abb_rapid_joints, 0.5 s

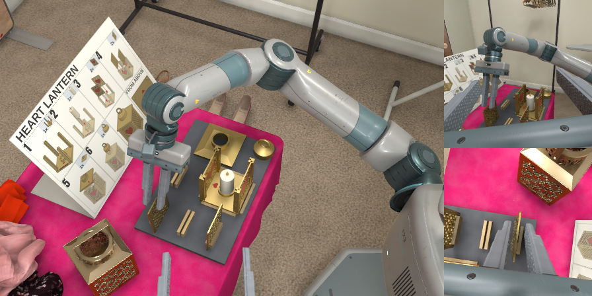R joints 115 32 -91 75 -64 85 -21, 702 -134 120, 15 37 -92, 93 -38 0, 24. L joints 78 31 -22 96 -60 72 -12, 576 84 316, 1 -100 -7, -99 -2 10, 128. Torso joints 315. Base. Camera 556 413 1150, -1 -56 -83, -100 1 1
T_ROB_R: MoveAbsJ [115.0,31.8,-90.6,75.3,-63.8,85.3,-20.7], vmax, fine, tool0;
T_ROB_R: g_MoveTo 23.6;
T_ROB_L: MoveAbsJ [78.3,31.4,-22.4,95.9,-60.4,71.5,-12.2], vmax, fine, tool0;
T_ROB_L: g_MoveTo 128.0;
Set_torso [315.4];
Set_base [0.0,0.0,0.0];

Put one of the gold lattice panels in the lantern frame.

T_ROB_R: MoveAbsJ [113.7,33.3,-92.3,79.3,-64.5,81.8,-19.6], vmax, fine, tool0;
Set_base [0.2,0.0,0.0];
